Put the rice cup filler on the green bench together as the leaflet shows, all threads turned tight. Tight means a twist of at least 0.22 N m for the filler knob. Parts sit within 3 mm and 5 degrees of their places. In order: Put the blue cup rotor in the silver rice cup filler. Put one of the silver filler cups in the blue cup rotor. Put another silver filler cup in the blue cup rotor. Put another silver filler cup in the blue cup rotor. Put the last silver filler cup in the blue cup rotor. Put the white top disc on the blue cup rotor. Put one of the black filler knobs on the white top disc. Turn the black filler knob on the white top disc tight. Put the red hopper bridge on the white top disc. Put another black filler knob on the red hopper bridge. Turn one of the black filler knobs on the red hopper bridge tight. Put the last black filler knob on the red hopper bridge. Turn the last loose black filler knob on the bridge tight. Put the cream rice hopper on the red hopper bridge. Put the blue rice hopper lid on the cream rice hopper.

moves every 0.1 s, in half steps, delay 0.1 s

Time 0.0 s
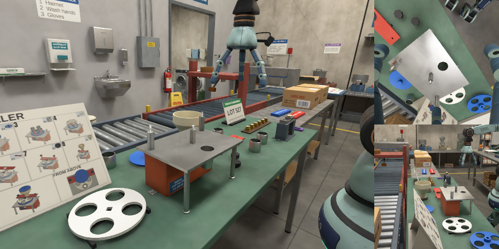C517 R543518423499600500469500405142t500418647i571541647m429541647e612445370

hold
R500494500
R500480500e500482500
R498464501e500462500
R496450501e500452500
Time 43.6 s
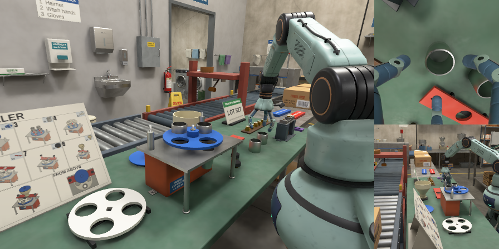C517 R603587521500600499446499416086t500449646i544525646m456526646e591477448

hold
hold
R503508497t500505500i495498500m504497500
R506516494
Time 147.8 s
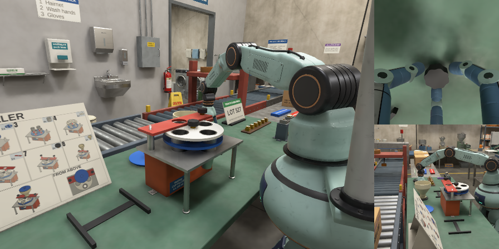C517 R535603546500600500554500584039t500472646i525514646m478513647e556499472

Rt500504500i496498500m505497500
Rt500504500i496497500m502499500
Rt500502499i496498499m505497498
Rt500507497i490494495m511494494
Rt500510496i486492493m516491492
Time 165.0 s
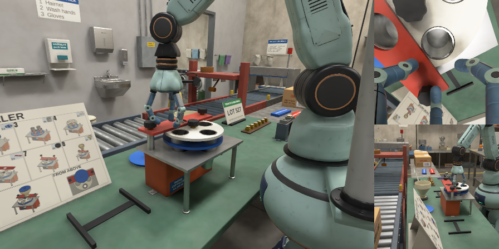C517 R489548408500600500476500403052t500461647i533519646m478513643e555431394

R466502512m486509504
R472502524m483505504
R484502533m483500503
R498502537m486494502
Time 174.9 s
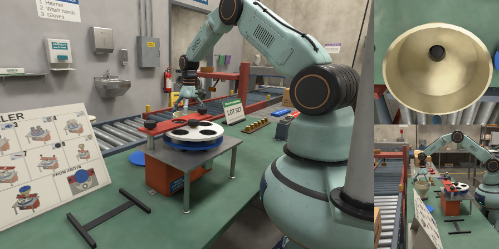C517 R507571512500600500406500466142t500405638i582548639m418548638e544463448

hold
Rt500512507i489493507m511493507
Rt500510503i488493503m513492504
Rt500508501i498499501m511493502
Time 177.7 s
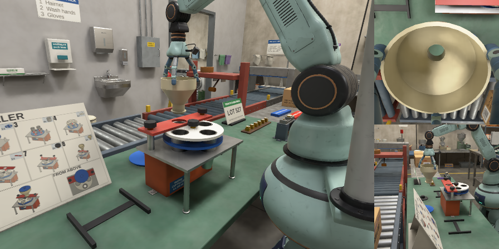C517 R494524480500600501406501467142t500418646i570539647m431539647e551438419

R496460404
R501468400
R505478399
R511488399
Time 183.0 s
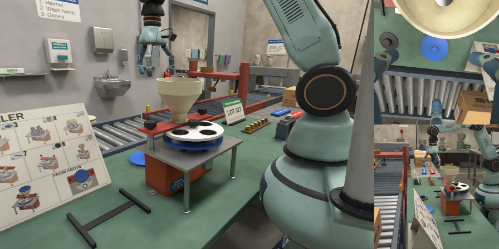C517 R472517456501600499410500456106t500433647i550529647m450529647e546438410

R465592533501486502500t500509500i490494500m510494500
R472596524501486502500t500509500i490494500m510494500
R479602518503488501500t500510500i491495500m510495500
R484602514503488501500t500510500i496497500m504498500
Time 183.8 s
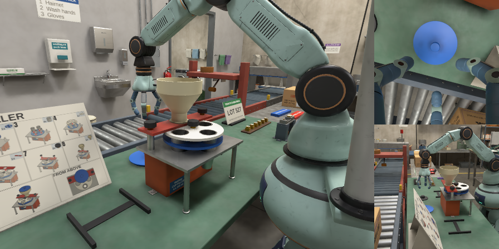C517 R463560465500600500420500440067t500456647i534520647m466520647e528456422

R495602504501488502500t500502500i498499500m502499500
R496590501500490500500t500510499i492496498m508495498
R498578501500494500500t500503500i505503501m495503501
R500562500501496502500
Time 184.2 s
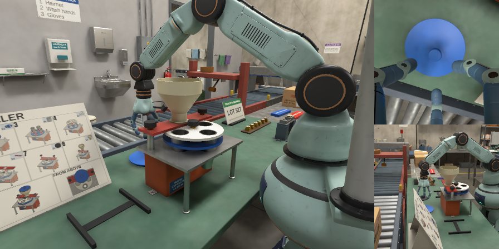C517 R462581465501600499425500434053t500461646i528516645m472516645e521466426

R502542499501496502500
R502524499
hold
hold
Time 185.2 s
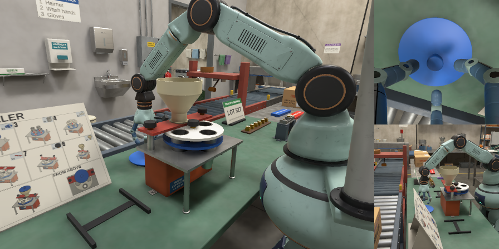C517 R462590466500600500426500433056t500464646i531518647m469518647e518472429

R505530502t500504500i496498500m504498500
R503530501t500504500i496498500m504498500
R500524500t500504500i496498500m504498500
R500518500t500504500i496498500m504498500
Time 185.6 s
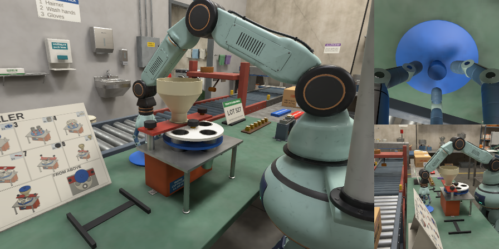C517 R463596466500600500426500433047t500468646i527515647m473516647e517475430

R500510500t500504500i496498500m504498500
R500504500t500504500i496498500m504498500
Rt500504500i496498500m504497500
Rt500504500i496498500m504497500
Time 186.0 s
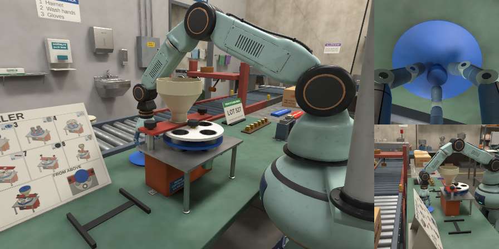C517 R463599466500600500426500433037t500473646i523513647m477513647e516477430

Rt500504500i496498500m504497500
Rt500504500i496497500m504498500
Rt500504500i498499500m501500500
Rt500504501i500500499
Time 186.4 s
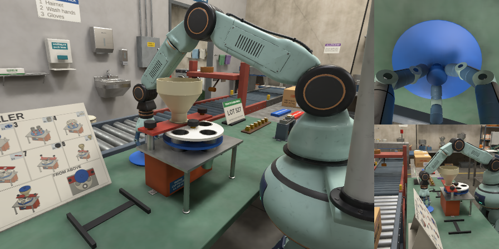C517 R463599466500600500426500433028t500478646i519511647m481511647e516477430

Rt500505498i491495496m509495496
R500494500t500511494i483490491m517490491
R500482500t500516491i477486487m524486486
R500458500i478488487m522488487
R500436500500502500500
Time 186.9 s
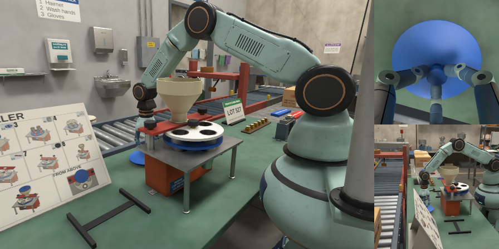C517 R463597466500600500426500433025t500480646i518510646m482509646e516476430

R502418499499504498500
R500404500499506498500i479488488
R500396500500508500500
R502396499500508500500
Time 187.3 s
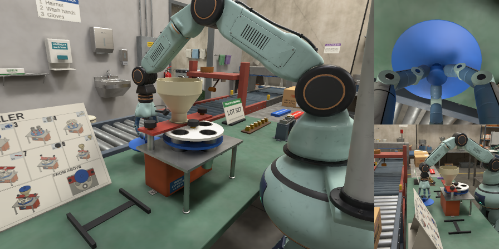C517 R463580466500600500424500435024t500480646i518510646m482509646e521466427

R502394499500508500500
R502394499499510498500
R503394497499510498500
R503396497500510500500
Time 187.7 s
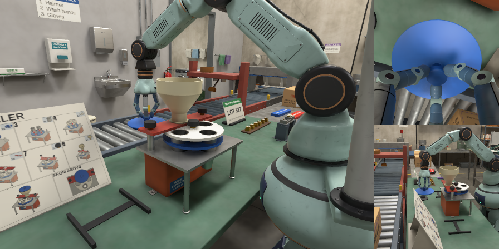C517 R464557466500600500420500440024t500480646i518510646m482509646e528455423

R505396496500510500500
R507396495499510498500
R508398493499510498500
R509396490500510500500
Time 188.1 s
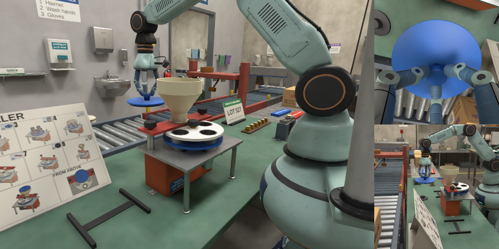C517 R464534465500600500416500446024t500480646i518510646m482509646e534448419

R512396487500510500500
R518398483500510500500
R524402477500510500500
R533406467499510498500
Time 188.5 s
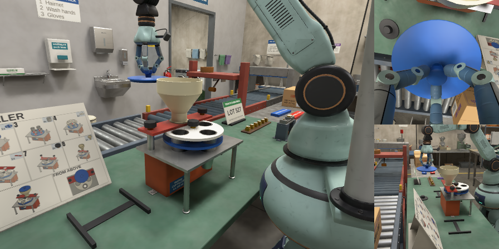C517 R467512463500600501412500453024t500480646i518510646m482509646e540443415

R544420457499510498500
R556436447500508500500m522490488
R565460437500508500500
R571486431497508499500
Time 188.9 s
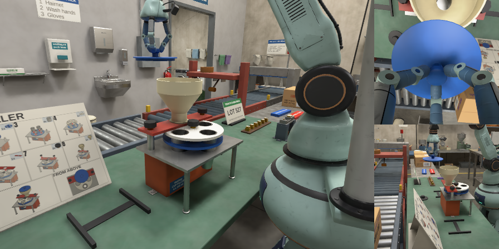C517 R476494453500600501409500459024t500480646i518510646m482509646e550435407

R571510431497508499500
R566532435499508498500
R554548447499508498500
R538554463
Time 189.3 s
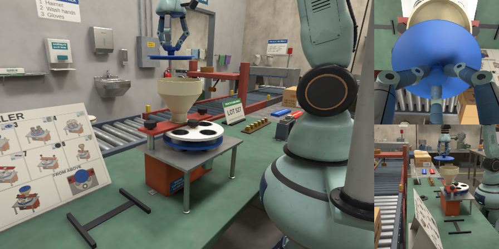C517 R491496438500600501406500465024t500480646i518510646m483510646e567427396

R522548478498504501500
R511538490
R505524496
hold
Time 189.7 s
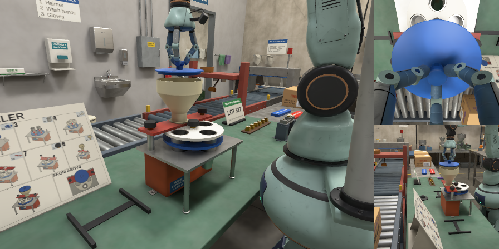C517 R497506433499600500405500468024t500480646i518510646m483510646e573426393

Ri478489488
R500500500
hold
R500502500
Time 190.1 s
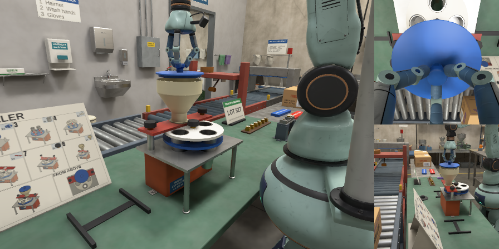C517 R497507432500600500405500468024t500480646i518510646m482510646e573426393

R497506499
R497510499
R500510500
R500510500
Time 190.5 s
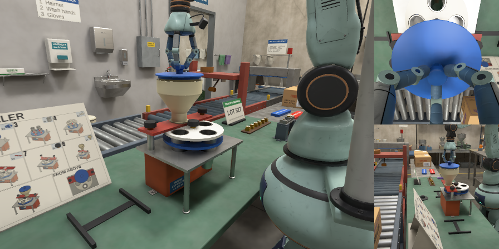C517 R497509432500600500405500468024t500480646i518510646m482510646e572426393

R500510500
R500510500
R500508500
R500508500
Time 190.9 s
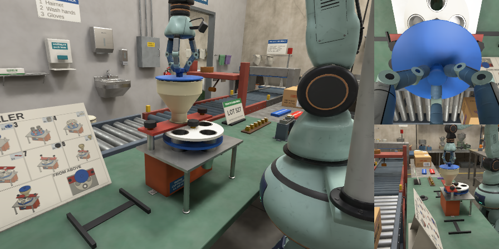C517 R497511432500600500405500468024t500480646i518510646m482510646e572426393

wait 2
Rt500512495i483492492m517492492
R500500500t500504499i494497498m506497498
Rt500499500i501500500m499500500
R500500500t500497500i503501500m497502500
Rt500495500i504502500m496503500
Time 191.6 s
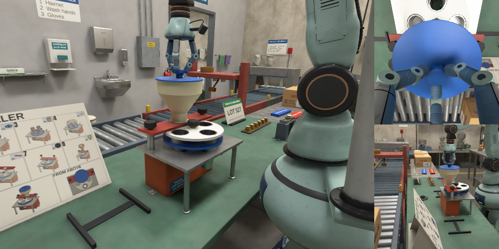C517 R497512432500600500405499468026t500479646i519511647m481510647e572426393

Rt500482500i515509500m485509500
Rt500480500i518511500m482511500
R500498500i514509500m486509500
R500488500t500493500i507504500
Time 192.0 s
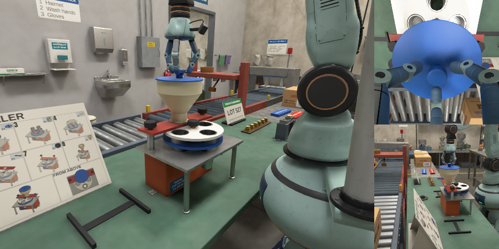C517 R497512432500600500405500468054t500464647i530517647m470517647e572426393

R502474499m498501500
R513456494m499500500
R525442487
R547438477
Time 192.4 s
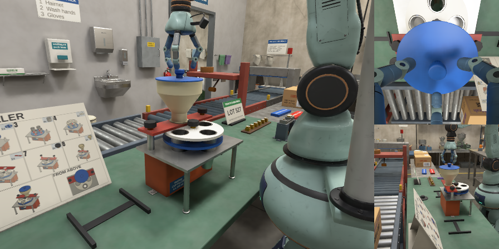C517 R498507432500600500405500468069t500457646i537521647m463521647e574426392

R562446470
R564460469
R554476473
R536492481
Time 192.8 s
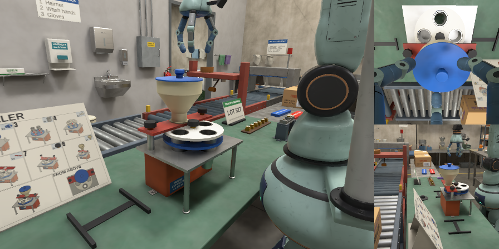C517 R510495426499600500405499468069t500457646i537521647m463521647e587424386

R520504491
R508508497
R502502499501500497500
R500500500
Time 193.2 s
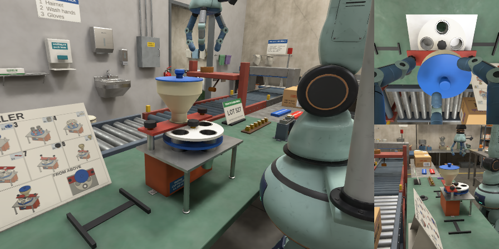C517 R515495423499600500405499468069t500457646i537521647m463521647e592425383

hold
hold
hold
hold
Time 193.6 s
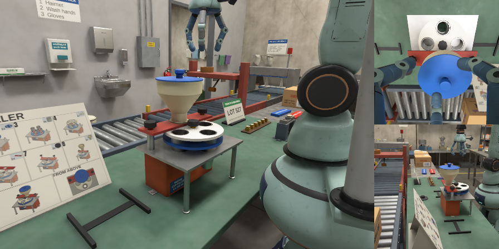C517 R515495423500600501405501468069t500457646i537521647m463521647e592425383

hold
hold
hold
hold
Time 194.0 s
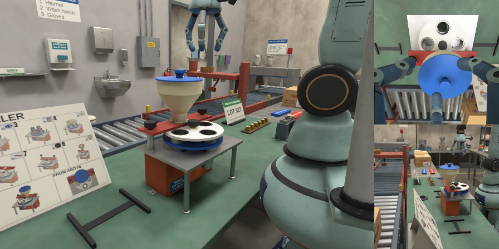C517 R515495423500600501405501468069t500457646i537521647m463521647e592425383

hold
hold
hold
hold
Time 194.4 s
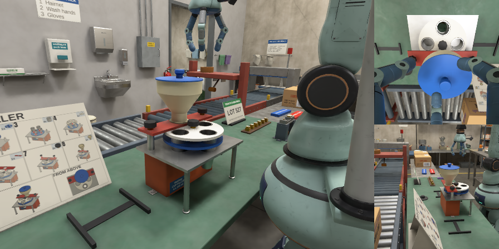C517 R515495423500600501405501468069t500457646i537521647m463521647e592425383

done
